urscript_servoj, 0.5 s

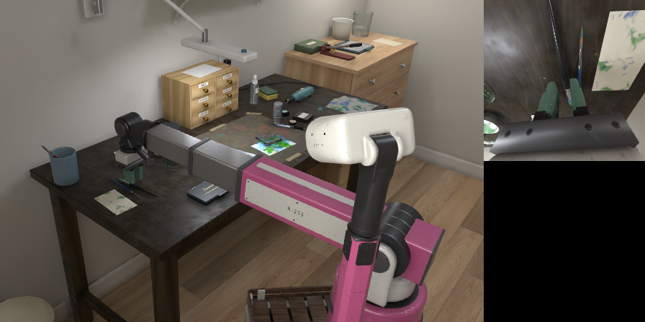R joints -51 94 147 147 0 -93 1, 465 646 788, 0 1 -100, -76 65 1, 22. Camera -904 453 1604, 87 -10 -49, -10 -99 3
servoj([-0.8859, 1.6345, 0.147, 0.147, 0.0072, -1.6316, 0.0169])
rq_move(195)

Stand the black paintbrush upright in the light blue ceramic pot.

servoj([-0.8860, 1.6041, 0.146, 0.146, 0.0070, -1.6006, 0.0168])
